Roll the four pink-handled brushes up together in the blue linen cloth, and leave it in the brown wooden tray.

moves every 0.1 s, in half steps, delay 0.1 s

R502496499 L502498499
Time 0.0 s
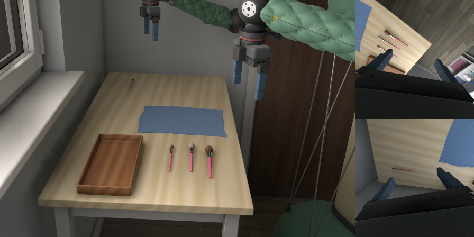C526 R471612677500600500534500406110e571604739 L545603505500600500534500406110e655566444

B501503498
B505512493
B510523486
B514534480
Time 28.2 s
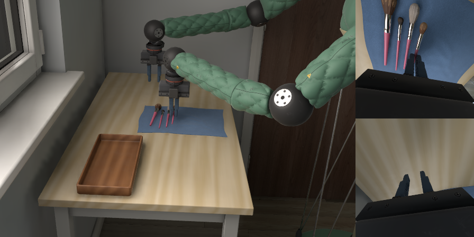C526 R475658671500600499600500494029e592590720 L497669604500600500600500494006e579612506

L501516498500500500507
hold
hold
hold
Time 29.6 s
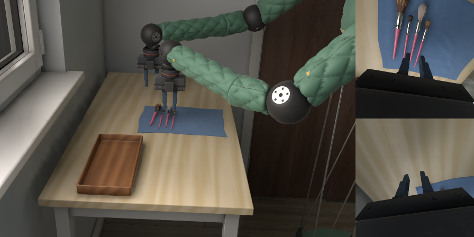C526 R472660656500600500600500494029e586595711 L491660600500600500600500494024e575608504

R487504422 L419508451e461458522
R492504423 L419506451e461456524
R492498438501500502500 L436504461e466462527
R493498450 L451502469
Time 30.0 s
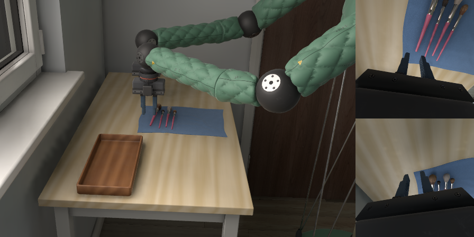C526 R469662639500600500600500494029e580599701 L472661590500600500600500494028e568600505

R498498471 L474498483
L494496493501500502503
R504496499
hold
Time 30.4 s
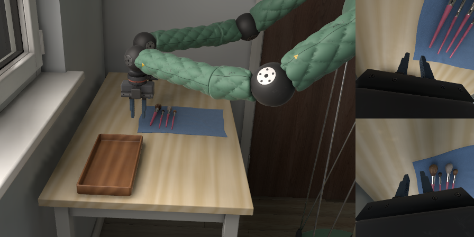C526 R468662632500600500600500494029e578601697 L465662586500600500600500494031e565597506

L502496499
hold
hold
hold
R504518501 L508518500
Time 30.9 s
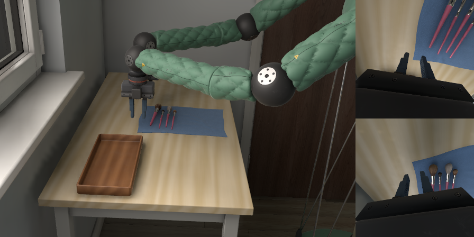C526 R468662632500600500600500494029e577601696 L465662586500600500600500494031e565597506

R507538502 L513538502
R509542502 L511542501
R504532501 L502530499500500500500
R502526499 L501526498
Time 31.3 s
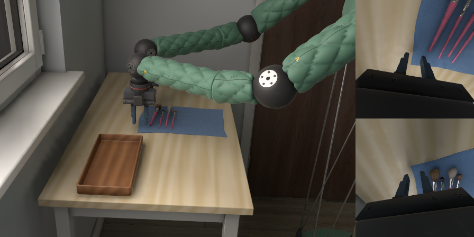C526 R469670632500600500600500494029e579603696 L467670586500600500600500494031e567599508

R502518499 L504518499
L504508499
R503500497
R501500498500500500471 L504500499500500500470
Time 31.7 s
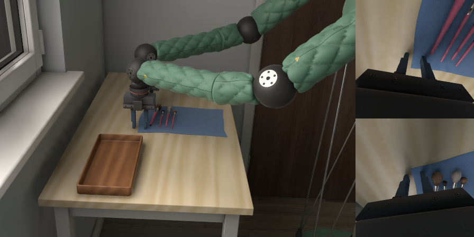C526 R469673632500600500600500494029e579604694 L467673586500600500600500494031e568600510

hold
hold
R502500499
hold
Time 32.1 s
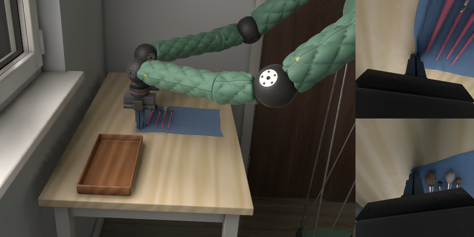C526 R469673632500600500600500494002e579604694 L467673586500600500600500494002e567600510

hold
hold
hold
R510478499 L510480497
R520458498 L518458499e494494487
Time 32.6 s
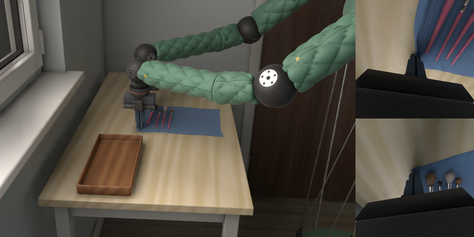C526 R469673632500600500600500494002e579604694 L467673586500600500600500494002e567600510

R537450497 L535450498e501500477
R553456495 L550454493
R563468494 L563470494
R567480495 L567482495
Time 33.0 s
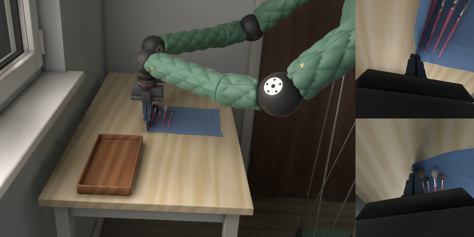C526 R477664632499600500600501494002e583602700 L475664586500600500600500494002e570602502

R567492495 L567492495
R565500495 L565498495e523520479
R563506496 L563506496
R558510497 L557510496
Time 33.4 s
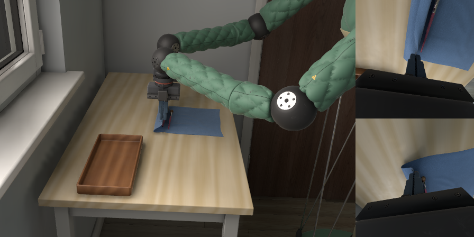C526 R493663631500600500600500494002e593603709 L491663585500600500600500494002e579610492

R549518496 L548518494
R541526496 L540526494
R526528496 L527528498
R514526498500500500516 L512526499500500500516
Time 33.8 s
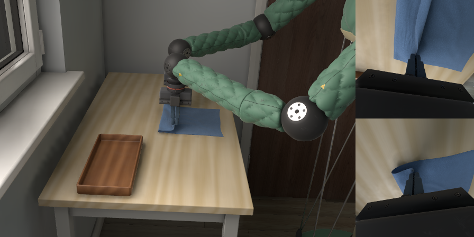C526 R501668630500600500600500494002e598604711 L499668584500600500600500494002e584614490

R506514498 L506516498
hold
hold
hold
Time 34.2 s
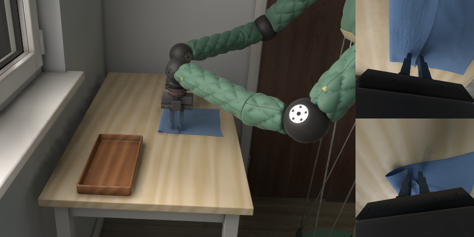C526 R502671630500600499600500494018e600605711 L500671584500600500600500494018e585616490

hold
hold
hold
R514466498500500500503 L514464498500500500503e490490495
R532436497500500500505 L532436497500500500505e493492483
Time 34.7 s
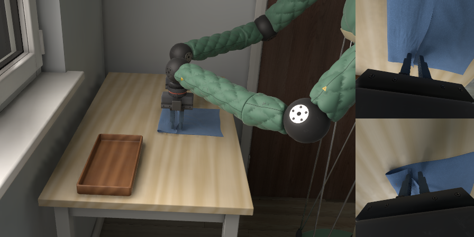C526 R502671630500600500600500494018e600605711 L500671584500600500600500494018e585616490

R563444496 L561444494e513506475
R589474492500500500503 L589474492500500500503e534522473
R602490493 L602490493e544528472
R604498492500500500503 L604498492e548528473
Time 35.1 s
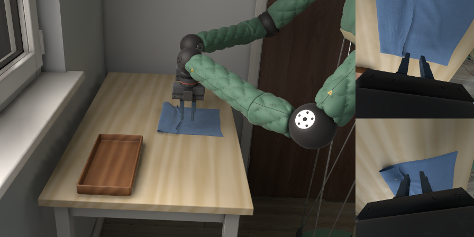C526 R514661629499600500600501494026e605601718 L512661583500600500600500494026e589618483

R602502493e551500523 L602502493e549526475
R596504492 L596502492500500500504e546524478
R584504494 L582502494e539518482
R561500494 L562502496e526512490
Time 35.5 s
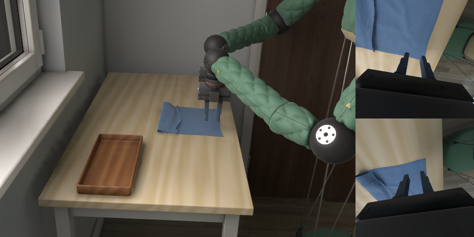C526 R539662628499600500600501494029e620600726 L536662582499600500600501494030e603625475

R535498498 L534500496
R510498499 L512498497
hold
hold
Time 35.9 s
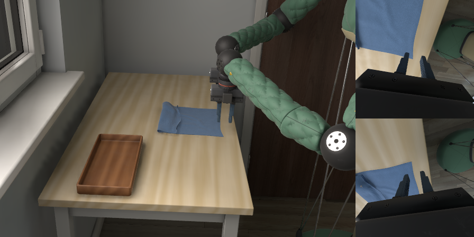C526 R545662628499600499600501494029e622599727 L542662581499600500600501494030e605626473

hold
hold
R493518498 L493518498
R485538498 L485540498
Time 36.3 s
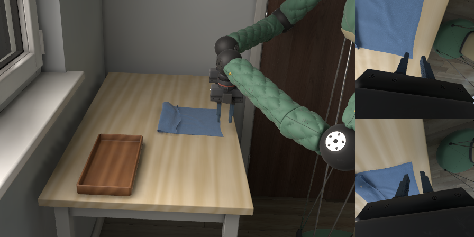C526 R544662628499600499600501494029e622599727 L542662581500600500600500494030e605626473

R487542500 L489544499
R496532499 L498532499500502500500
R501526498 L501526498
R503520497 L504520499e497500503
